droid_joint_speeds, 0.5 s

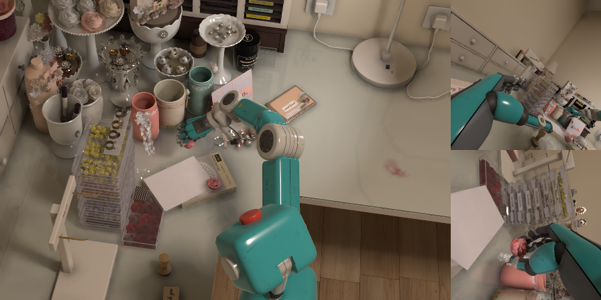R joints 5 125 -51 72 30 57 53, 302 -459 125, 37 -15 -92, 77 61 21, 25, tips 9 14 82, 14 48 83, 3 49 83, -8 44 81, -18 45 72. L joints 43 72 -48 127 26 21 133, 321 69 179, -18 -97 16, -97 15 -17, 63, tips 10 8 81, 14 -69 82, 3 -70 83, -8 -70 80, -19 -69 68. Torso joints 216. Camera 143 682 1603, 3 -61 -79, -99 -13 6

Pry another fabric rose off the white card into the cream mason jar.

[0.11, -0.03, 0.00, -0.01, 0.30, -0.48, 0.22, 0.84, 0.000, 0.000, 0.000, 0.000, 0.000, 0.000, 0.000, 0.000, 0.000, 0.000, 0.000, 0.000, 0.000, 0.000, 0.000, 0.00, 0.00, 0.00, 0.00, 0.00, 0.00, 0.00, 0.00, 0.000, 0.000, 0.000, 0.000, 0.000, 0.000, 0.000, 0.000, 0.000, 0.000, 0.000, 0.000, 0.000, 0.000, 0.000, 0.000]
